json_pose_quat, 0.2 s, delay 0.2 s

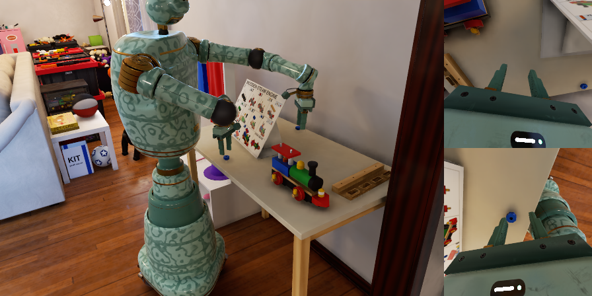R 247 75 61, 1 -1 -100, -31 -95 0, 45. L 569 146 172, -7 -2 -100, -32 95 0, 46. Base. Camera 658 -1221 711, -28 86 -43, 96 28 -6
{"right": {"position": [0.247, 0.075, 0.061], "rotation": [0.002, 0.988, -0.156, 0.004], "gripper": 0.045}, "left": {"position": [0.569, 0.146, 0.172], "rotation": [0.034, 0.162, -0.986, 0.006], "gripper": 0.046}, "base": [0.000, 0.000, 0.000]}

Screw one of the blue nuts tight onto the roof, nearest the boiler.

{"right": {"position": [0.241, 0.098, 0.052], "rotation": [-0.002, 0.991, -0.132, 0.004]}, "left": {"position": [0.570, 0.248, 0.146], "rotation": [0.036, 0.527, -0.849, 0.023]}}
